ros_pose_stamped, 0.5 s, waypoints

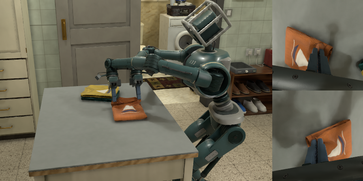R 412 60 55, -11 52 -85, -15 84 53, 3. L 550 94 54, -10 52 -85, 15 -83 -53, 4. Base. Camera 447 1646 709, -1 -93 -36, -100 1 1
right_pose: {position: {x: 0.4123, y: 0.0600, z: 0.0548}, orientation: {x: 0.086, y: -0.958, z: -0.273, w: 0.031}}
right_gripper: {position: 0.0035}
left_pose: {position: {x: 0.5501, y: 0.0944, z: 0.0535}, orientation: {x: -0.957, y: -0.086, z: 0.030, w: 0.274}}
left_gripper: {position: 0.0036}
base: {forward: 0.0000, left: 0.0000, turn_left: 0.000}

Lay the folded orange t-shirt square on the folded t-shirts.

right_pose: {position: {x: 0.4126, y: 0.0587, z: 0.0460}, orientation: {x: 0.086, y: -0.953, z: -0.289, w: 0.031}}
right_gripper: {position: 0.0000}
left_pose: {position: {x: 0.5504, y: 0.0929, z: 0.0459}, orientation: {x: -0.953, y: -0.086, z: 0.029, w: 0.290}}
left_gripper: {position: 0.0000}
